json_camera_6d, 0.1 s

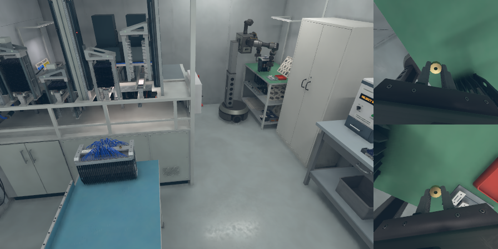R 1405 -929 3820, 0 86 51, 80 31 -52, 25. L 1310 -1192 4169, -1 86 51, 86 27 -44, 25. Base. Camera 1252, -1 -86 -51
{"right": {"position": [1.405, -0.929, 3.820], "rotation": [0.606, -0.403, 0.686, 0.795, 0.306, -0.523], "gripper": 0.025}, "left": {"position": [1.310, -1.192, 4.169], "rotation": [0.517, -0.433, 0.738, 0.856, 0.269, -0.442], "gripper": 0.025}, "base": [0.000, 0.000, 0.000]}

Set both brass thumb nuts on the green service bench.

{"right": {"position": [1.404, -0.889, 3.844], "rotation": [0.735, -0.354, 0.578, 0.678, 0.372, -0.634], "gripper": 0.000}, "left": {"position": [1.310, -1.138, 4.201], "rotation": [0.671, -0.380, 0.637, 0.742, 0.342, -0.577], "gripper": 0.000}, "base": [0.000, 0.000, 0.000]}
